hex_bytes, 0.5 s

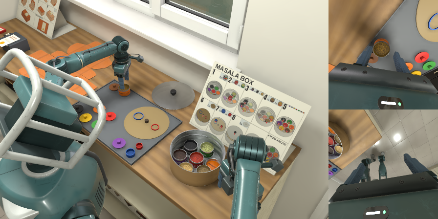R 183 745 439, 0 100 0, 43 0 -90, 110. L -192 951 1196, 0 100 -1, -22 -1 -98, 61. Base. Camera 1035, 0 69 73, 100 0 0

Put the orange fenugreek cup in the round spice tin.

8008008008008008000007CB7DB87A8118047E6721800800800
